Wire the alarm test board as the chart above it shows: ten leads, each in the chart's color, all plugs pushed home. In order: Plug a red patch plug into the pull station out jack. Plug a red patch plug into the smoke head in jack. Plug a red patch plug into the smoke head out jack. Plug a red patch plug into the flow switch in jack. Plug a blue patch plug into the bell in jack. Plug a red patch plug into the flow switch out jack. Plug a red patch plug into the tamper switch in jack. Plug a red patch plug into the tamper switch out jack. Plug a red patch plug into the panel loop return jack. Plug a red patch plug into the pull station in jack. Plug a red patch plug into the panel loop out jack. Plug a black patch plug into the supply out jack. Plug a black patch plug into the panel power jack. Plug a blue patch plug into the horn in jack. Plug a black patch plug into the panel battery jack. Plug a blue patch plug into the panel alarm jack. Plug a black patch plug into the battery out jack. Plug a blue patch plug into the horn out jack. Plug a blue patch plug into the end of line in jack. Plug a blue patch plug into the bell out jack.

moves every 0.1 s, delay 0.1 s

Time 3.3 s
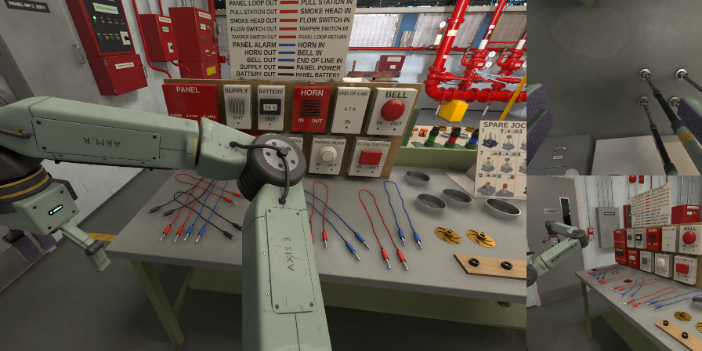C532 R417581310500600500597500475120e502547327

hold
R500497500
R500490500e500491500
R500482500e500482500
R500478500e500477500
R500479500e500478500
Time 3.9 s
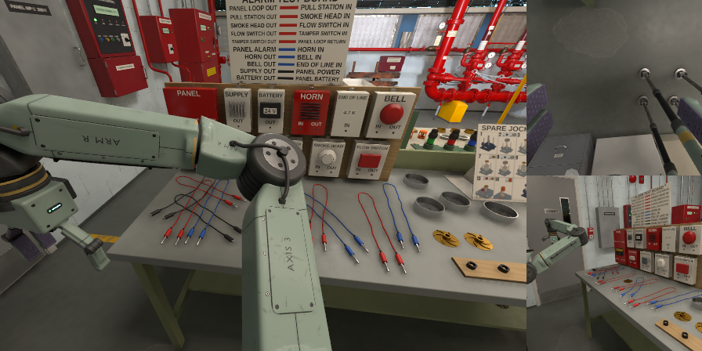C532 R417580310500600500597500476120e502546327

R500484500e500483501
Re500492501
hold
hold
hold
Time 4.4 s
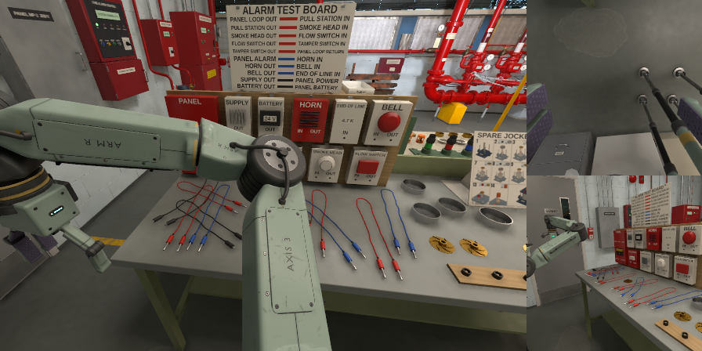C532 R418581310500600500597500475120e502547327

hold
R501500485492505504460
R501501469484509509460
R498496453475511513460
R493487442469512516460
